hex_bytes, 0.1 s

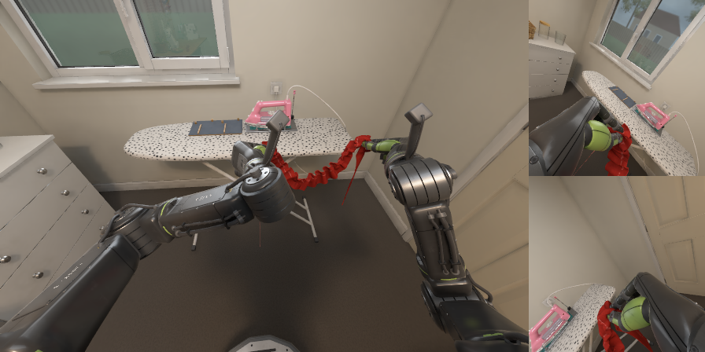R 276 279 421, -31 41 86, 94 0 34, 0, tips 15 34 125, 17 47 124, 7 45 65, -10 43 57, -22 42 52. L -1 279 399, 43 41 81, 88 -1 -47, 0, tips 9 -39 125, 17 -51 125, 6 -45 65, -10 -42 58, -21 -41 52. Base. Head -6 43. Camera 1433, 0 68 73, 100 0 0

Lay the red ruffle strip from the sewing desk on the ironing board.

8017FC7F6800800800FFF8008008008008008008008008008008008008008008008008047F6800800800FFF8008008008008008008008008008008008008008008009667D7802800800
